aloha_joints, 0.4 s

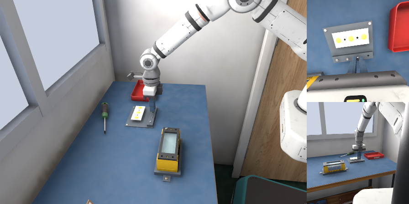R joints -14 51 82 0 48 0, 672 148 840, -1 0 -100, 24 -97 0, 8. Torso joints 493. Camera 318 852 1371, 38 -76 -54, -90 -43 -3
[-0.238, 0.887, 1.430, -0.003, 0.833, 0.003, 0.07, 0.493]

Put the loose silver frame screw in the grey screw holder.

[-0.238, 0.899, 1.434, -0.003, 0.817, 0.002, 0.00, 0.493]
